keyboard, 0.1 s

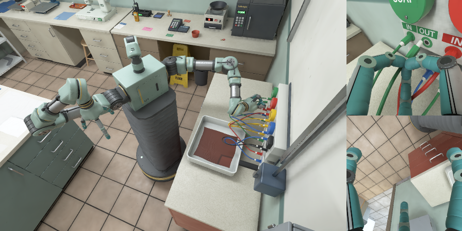R -399 690 494, 0 100 0, 100 0 8, 142, tips 0 -82 147, 71 41 147, -71 41 147. L 492 922 782, 85 29 45, 52 -27 -81, 1, tips 0 9 131, 8 -1 135, -8 0 135. Base. Camera 1132, -6 79 61, 100 8 0

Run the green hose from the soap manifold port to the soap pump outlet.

L> d1 i1 j2 x1
